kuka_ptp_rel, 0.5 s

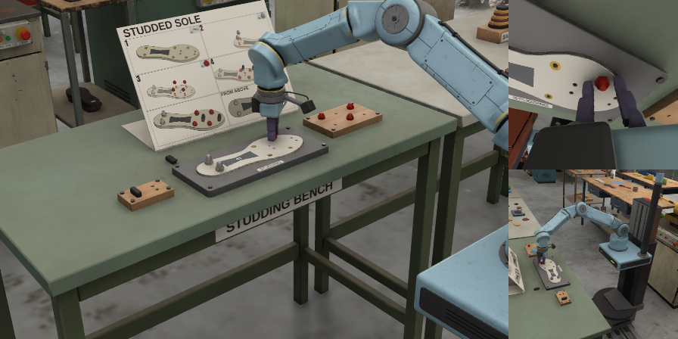R joints 4 59 27 62 -47 76 -36, 715 99 918, 0 0 -100, 60 -80 0, 26. Torso joints 527. Base. Camera -480 1065 1608, 71 -54 -45, -62 -79 -3

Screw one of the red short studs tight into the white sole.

PTP_REL {A1 5.20, A2 1.35, A3 9.56, A4 1.93, A5 -9.78, A6 2.10, A7 -52.57}
SET_torso({t1 0.9})
